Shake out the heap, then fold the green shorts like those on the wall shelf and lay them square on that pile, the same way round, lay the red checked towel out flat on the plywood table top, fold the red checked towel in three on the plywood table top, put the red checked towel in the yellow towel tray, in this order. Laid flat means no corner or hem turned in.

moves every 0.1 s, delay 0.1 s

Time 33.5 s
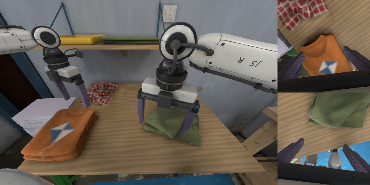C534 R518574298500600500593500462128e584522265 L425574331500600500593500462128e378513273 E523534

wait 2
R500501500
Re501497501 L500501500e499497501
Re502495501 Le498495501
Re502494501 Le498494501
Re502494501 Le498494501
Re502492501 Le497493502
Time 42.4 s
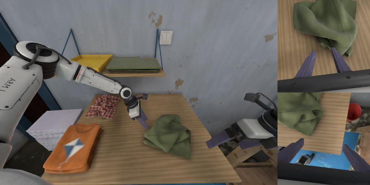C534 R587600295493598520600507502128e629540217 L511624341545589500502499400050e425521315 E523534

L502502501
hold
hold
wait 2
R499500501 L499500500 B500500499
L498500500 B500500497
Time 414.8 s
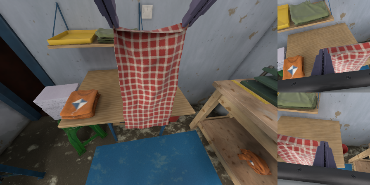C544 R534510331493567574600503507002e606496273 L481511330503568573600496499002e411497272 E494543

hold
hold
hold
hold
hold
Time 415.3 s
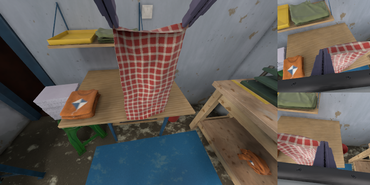C544 R534510331493567574600503507002e606496273 L481511330503568573600496499002e411497272 E494543

hold
hold
hold
hold
hold
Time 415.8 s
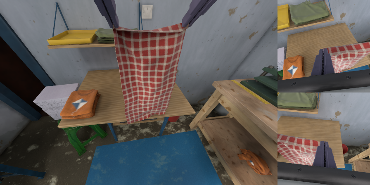C544 R534510331493567574600503507002e606496273 L481511330503568574600496499002e411497272 E494543

hold
hold
hold
hold
hold
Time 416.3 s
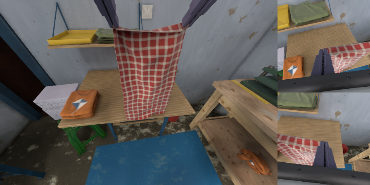C544 R534510331493567574600503507002e606496273 L481511330503568574600496499002e411497272 E494543

hold
hold
hold
hold
hold
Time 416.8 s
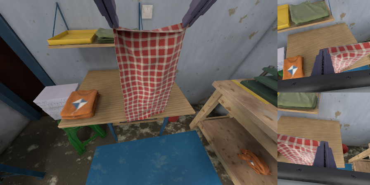C544 R534510331493567574600503507002e606496273 L481511330503568574600496499002e411497272 E494543

hold
hold
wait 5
L500500499
R497500497 L497500496
R495500493500499500500 L494500492501499500500
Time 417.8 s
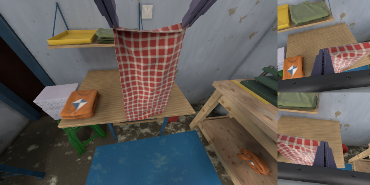C544 R534510331493567574600503507002e606496273 L481511330503568573600496499002e411497272 E494543

R492499489501499500500 L491499487e491494490
R490500486502498500500 L490499483501498500500e488489485
R487500484502497500500 L487499479502497500500e487490485
R485501483501497501500 L486501478502497500500e486491483
R485505484500497501500 L485505479501497500500e486491481
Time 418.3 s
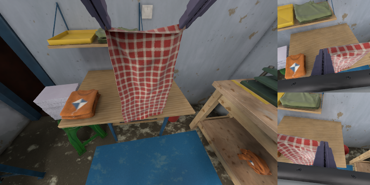C544 R529510325490565575599503510002e605495273 L476510322501566576600496502002e406494267 E494543

R486509486501498500500 L485509482500497501500e487496486
R487515490500498500500 L486515486e487503493
R487521493498499500500 L488521490498499500500e487508497
R489526496497499500500 L489526495497499499500
R490528498498499500500 L490528497
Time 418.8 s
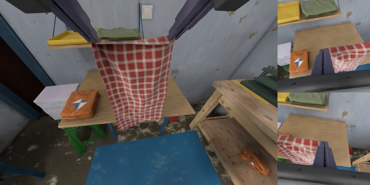C543 R522517319487565575599504514002e602493274 L469517313498565576600497506002e398493260 E494543

R493530500498499500500 L493529498497499500500
R495530500497499499500 L495530499
R497530500496500500500 L497531500497500500500
R497531501496500500500 L498531501496500500500
R498531501497500499500e500508506 L498531501496500500500
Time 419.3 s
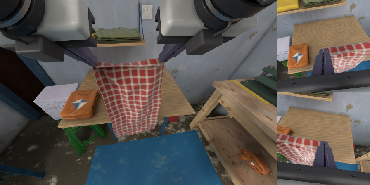C544 R518533318487569571599504515002e601497279 L465533312497568573600496507002e393501262 E494543

R499531501497500500500e500508506 L499530501496500500500e496511504
R499530501496500500500e500510507 L499530501496500499500e496511504
R500531501496500500500 L499531501496500499500e496512504
R499531501496500499500 L499532501497500500500
R499531501497500500500 L499531501497500500500
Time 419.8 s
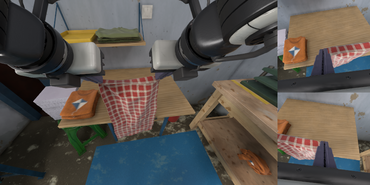C543 R517548319487573567599504515002e600503283 L464548313497573568600496508002e391507265 E494543

R499531501497500500500 L500530501496500499500
R500530502496500500500 L499530502496500499500
R499531502496500499500 L499530503497501500500
R499531504497500499500 L499530504497501500500
R499529506498500500500 L499530505497500500500
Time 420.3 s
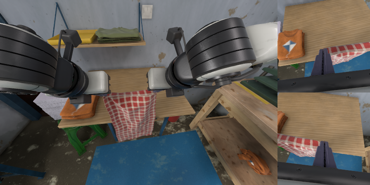C544 R517567320488578561599504514002e599510288 L464567314498578563600496508002e390516268 E494543

R499528508498500500500 L499529507
R499528509498500500500e499513506 L499528509498500499500
R499527509498500500500e499511505 L499527509498500499500
R499523508498500500500 L499524508498500500500
R499520507498500500500 L499520507498500500500
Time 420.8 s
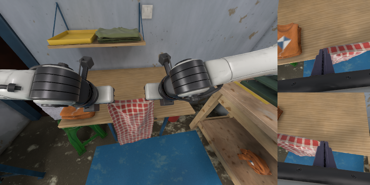C544 R516583324489581558599504514002e598518292 L463583318499581559600496508002e389525270 E494543

R500516505 L499515506
R500511504 L499511504
R500506502 L500506502
hold
hold
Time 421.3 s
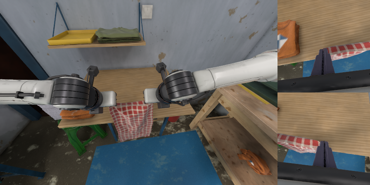C544 R516591327489582557599504514002e597522293 L463591321499582558600496508002e390529271 E494543

hold
hold
hold
R500499501
hold
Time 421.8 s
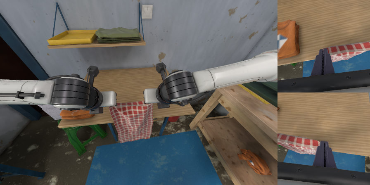C544 R516591327488582557599504514002e597522293 L463591321499582558600496508002e390529271 E494543

hold
hold
hold
hold
hold
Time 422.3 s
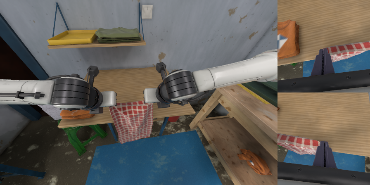C544 R516591327488582557599504514002e597522293 L463591321499582558600496508002e390529271 E494543

hold
hold
hold
B506500500
B517500500
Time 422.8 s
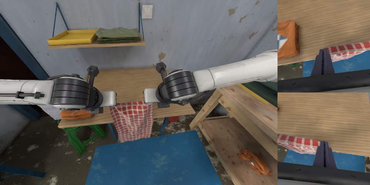C543 R516590327489582557599504514002e597522293 L463591321499582558600496508002e390529271 E494543

R500501501499500500500 B530500500
B542500500
B551500499
B558500499
B561500499
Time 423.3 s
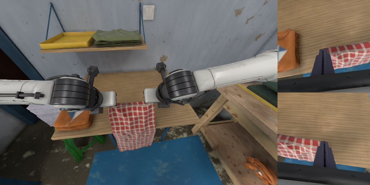C543 R516590327488582556599504514002e598522290 L463591321499582558600496508002e390529268 E494543

B561500500
B558500500
B553500500
B544500499
B533500499
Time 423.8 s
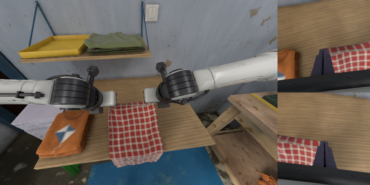C544 R516591327488582556599504514002e598522290 L463591321499582557600496508002e390529269 E494543

B520500500
hold
hold
hold
hold
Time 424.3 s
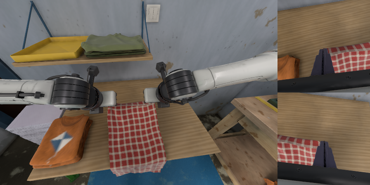C543 R516590327488582556599504514002e597522294 L463591321499582558600496508002e390529272 E494543

hold
hold
hold
hold
hold
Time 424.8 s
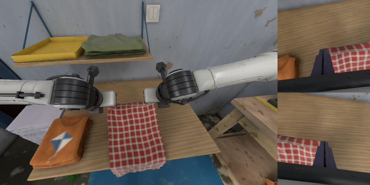C543 R516591327488582556599504514002e597522293 L463591321499582558600496508002e390529271 E494543

hold
hold
hold
hold
hold
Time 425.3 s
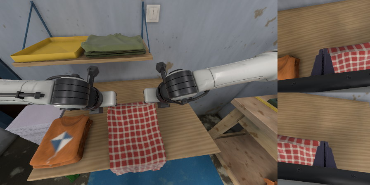C544 R516591327488582556599504514002e597522293 L463591321499582558600496508002e390529271 E494543

hold
hold
R500503503 L499503503
R499507507 L499507507
R498511511501500500500 L498511511501500500500
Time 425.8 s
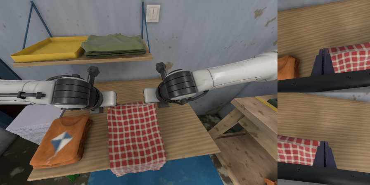C543 R516591328489582556599504514002e597522293 L463592322499582557600496509002e390530272 E494543

R498513513502500500500 L498513513502500500500
R498516516502500500500 L498516516502500500500
R498518519502500501500 L498517518502500500500
R497519520502500501500 L498519520502500500500
R497519520502499500500 L498519521502500500500
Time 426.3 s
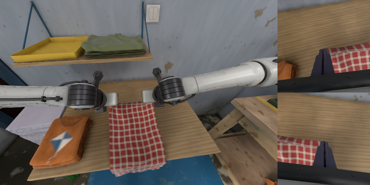C544 R514600336488580558599504514002e595527295 L462600330498580560600496509002e390535272 E494543

R497518521503499500500 L497518521502500500500
R497518522503500501500 L497518521503500500500e503507503
R498517523503500501500 L497517522503500500500
R498516524503500500500 L498516524503500500500
R497515524503500500500 L498515524503501500500
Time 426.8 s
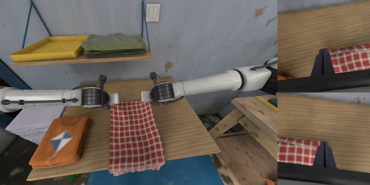C544 R513609348487577562599504515002e593534297 L460609342498578563600496509002e392539274 E494543

R497515524504500501500e492508504 L497515524504501501500
R498515524504500501500 L497515524504500501500
R498514525503500500500 L498514525503500500500
R498513525503500500500 L497513525503500500500
R497510526503500501500 L497511526503500500500
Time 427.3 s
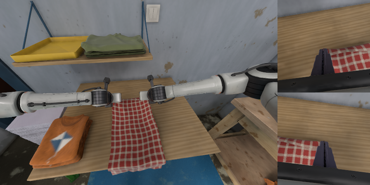C544 R511618362487574566599503515002e588539300 L458618356497574567600496508002e396546277 E494543

R497509527502500501500 L497509526503500500500e509505505
R497508527502500500500 L498508527e512503507
R498508526502500500500 L497508527502500500500e510505505
R497507525502500501500 L497507526502500500500e512506506
R497505523502500501500 L498505523502500500500
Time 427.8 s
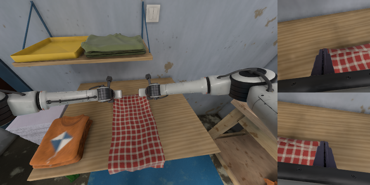C544 R509623377487571569599504515002e581544302 L457623370497571570600496508002e402549280 E494543

R498505519502500500500 L498505519502500500500
R499504515 L498504515
R499503511501500500500 L499503511
R499501506 L500501506
R500500502
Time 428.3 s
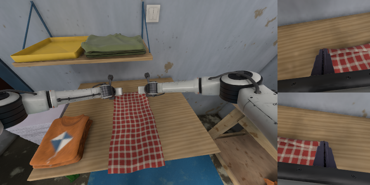C544 R508626385486569571599504515002e576547303 L456626379497570572600496508002e407552282 E494543

hold
hold
hold
hold
R500501499 L500500499
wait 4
R500500502 L499500502
R500500504 L499501505
